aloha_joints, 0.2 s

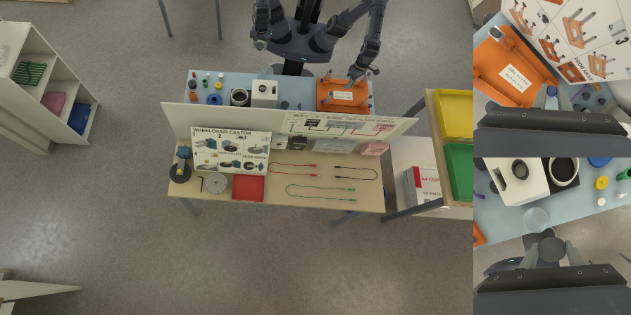R joints -32 6 -19 98 -17 81 16, 390 -210 282, 0 1 -100, 0 -100 -1, 52. L joints 11 9 1 95 -15 55 49, 482 334 238, 31 -6 -95, 78 -55 29, 20. Torso joints 480. Base. Camera 1554 13 1570, -34 -11 -93, -29 96 -1
[0.191, 0.161, 0.021, 1.661, -0.266, 0.967, 0.863, 0.18, -0.560, 0.113, -0.339, 1.703, -0.302, 1.417, 0.284, 0.47, 0.480, 0.000, 0.000, 0.000]

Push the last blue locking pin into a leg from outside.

[0.300, 0.123, -0.037, 1.635, -0.123, 1.079, 0.781, 0.00, -0.560, 0.113, -0.339, 1.703, -0.303, 1.417, 0.284, 0.38, 0.480, 0.000, 0.000, 0.000]
